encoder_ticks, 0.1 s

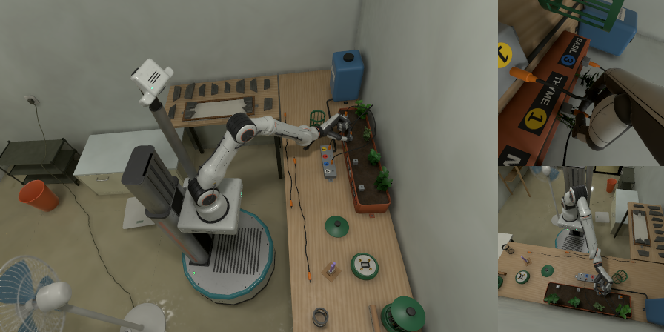R joints -37 38 98 23 -38 -76, 764 429 141, 93 -15 -34, 17 99 2, 0, tips 24 54 155, 26 79 157, 10 64 89, -15 61 79, -31 59 72. Torso joints 478. Base. Camera 503 -638 1402, -18 55 -81, 98 10 -14
1631,2483,3169,2312,1617,1178,0,24,54,155,26,79,157,10,64,89,-15,61,79,-31,59,72,478,0,0,2048

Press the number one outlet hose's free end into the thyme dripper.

1633,2492,3171,2310,1611,1187,0,28,79,140,31,53,141,10,63,89,-15,61,79,-31,59,72,477,0,0,2048
